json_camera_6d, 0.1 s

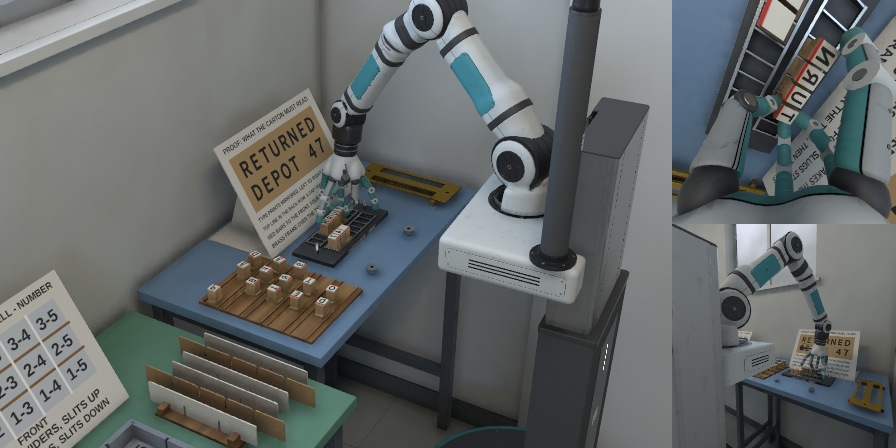R 12 -39 2339, -7 91 40, -60 -36 71, 20, tips 0 -18 147, 89 -29 145, 12 15 147, -10 14 146, -89 -29 145. Base. Camera 1220, -1 -86 -51
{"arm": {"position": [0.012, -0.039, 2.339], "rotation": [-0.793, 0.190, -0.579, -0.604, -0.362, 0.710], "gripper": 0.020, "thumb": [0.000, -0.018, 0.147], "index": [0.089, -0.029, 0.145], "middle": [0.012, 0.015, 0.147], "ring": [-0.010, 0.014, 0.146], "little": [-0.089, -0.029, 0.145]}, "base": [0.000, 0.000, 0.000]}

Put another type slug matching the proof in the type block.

{"arm": {"position": [0.012, -0.039, 2.339], "rotation": [-0.793, 0.190, -0.579, -0.604, -0.362, 0.710], "gripper": 0.006, "thumb": [0.000, -0.011, 0.143], "index": [0.089, -0.029, 0.145], "middle": [0.006, 0.007, 0.142], "ring": [-0.007, 0.013, 0.145], "little": [-0.089, -0.029, 0.145]}, "base": [0.000, 0.000, 0.000]}
